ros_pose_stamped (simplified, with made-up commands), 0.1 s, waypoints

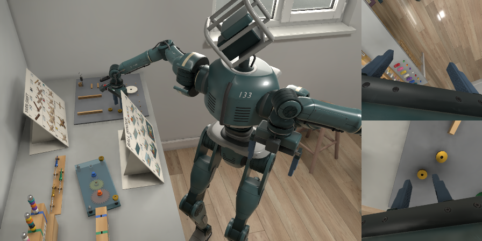R 18 -696 844, 0 0 -100, -14 -99 0, 43. L 358 260 1248, 0 0 -100, -4 100 0, 110. Base. Camera 1054 414 1932, -65 -43 -63, -57 82 2
right_pose: {position: {x: 0.0176, y: -0.6965, z: 0.8437}, orientation: {x: 0.998, y: -0.070, z: 0.001, w: 0.001}}
right_gripper: {position: 0.0427}
left_pose: {position: {x: 0.3582, y: 0.2598, z: 1.2485}, orientation: {x: -0.020, y: 1.000, z: 0.001, w: 0.000}}
left_gripper: {position: 0.1100}
base: {forward: 0.0000, left: 0.0000, turn_left: 0.000}

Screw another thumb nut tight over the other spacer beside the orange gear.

right_pose: {position: {x: 0.0167, y: -0.6969, z: 0.8307}, orientation: {x: 0.998, y: -0.068, z: 0.001, w: 0.002}}
left_pose: {position: {x: 0.3576, y: 0.2601, z: 1.2478}, orientation: {x: -0.020, y: 1.000, z: 0.001, w: 0.000}}
base: {forward: -0.0005, left: -0.0005, turn_left: 0.000}
